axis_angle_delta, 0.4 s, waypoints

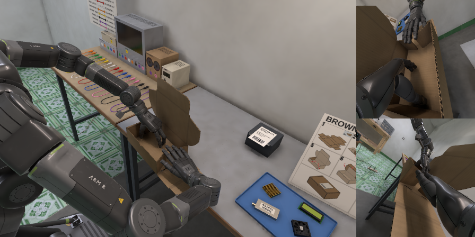R 430 -252 801, 16 51 -85, 17 83 53, 29, tips 55 104 75, 27 143 97, 5 153 102, -17 144 98, -40 121 87. L 467 -58 816, 1 -2 -100, -32 95 -2, 90, tips 15 7 124, 24 -99 126, 7 -96 125, -10 -40 66, -22 -40 60. Base. Camera -13 -678 1555, 57 55 -61, 72 -69 6

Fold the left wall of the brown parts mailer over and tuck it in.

right position: -1.3 -2.9 2.0; rotation: -0.62 0.55 -0.55 15.1; gripper: 2.8; thumb: 0.0 0.1 0.0; index: 0.0 0.0 0.0; middle: 0.0 0.0 0.0; ring: 0.0 0.0 0.0; little: 0.0 -1.2 1.0
left position: -0.2 0.3 -1.1; rotation: 0.75 0.66 -0.06 1.0; gripper: 8.7; thumb: 0.0 -0.7 0.1; index: 0.0 0.1 0.0; middle: -0.1 -0.9 0.1; ring: 0.0 0.0 0.0; little: 0.0 0.0 -0.2
base: 0.0 0.0 0.0
